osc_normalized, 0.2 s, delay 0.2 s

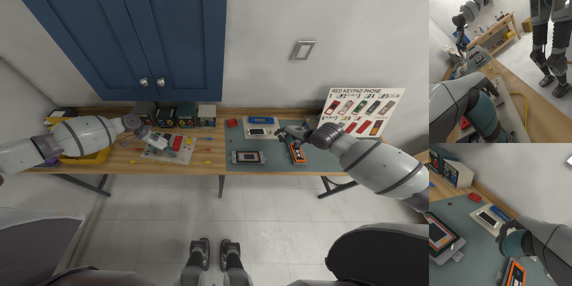R 561 -371 96, -1 0 -100, 98 18 -1, 0, tips 44 96 117, 40 136 149, 7 50 80. L 520 312 24, 0 -1 -100, 13 99 -1, 72, tips 21 5 153, 22 -121 155, 8 -54 93. Base. Head 2 56. Camera 110 2 759, 56 2 -83, 3 -100 0

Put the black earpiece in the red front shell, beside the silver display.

[0.000, 0.000, 0.000, 0.000, 0.000, 0.000, 0.99, 0.000, 0.000, 0.000, 0.000, 0.000, 0.000, 0.000, 0.000, 0.000, 0.000, 0.000, 0.000, 0.000, 0.000, 0.000, -0.11, -0.002, -0.031, 0.000, -0.001, 0.021, 0.000, 0.000, 0.000, 0.000, 0.000, 0.000, 0.000, 0.000, 0.000]
